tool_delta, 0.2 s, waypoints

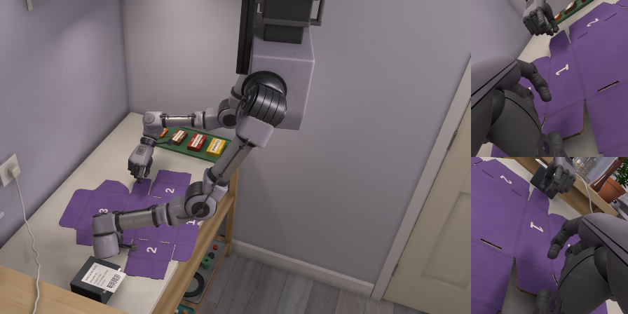R -272 1344 1448, -8 96 -26, -30 -27 -91, 23, tips 17 21 107, 24 76 110, 5 43 74, -11 40 66, -27 37 60. L -307 1345 1137, -2 96 27, 10 27 -96, 24, tips 17 -21 107, 24 -76 109, 5 -44 74, -11 -40 66, -27 -38 59. Base. Camera 1380, 5 64 77, 100 -7 0

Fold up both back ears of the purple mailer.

R498486512500500500504t499496501i500500500m500500501r500500500l500500500 L498514512500500500504t499503501i500500500m500500500r500500500l500500500
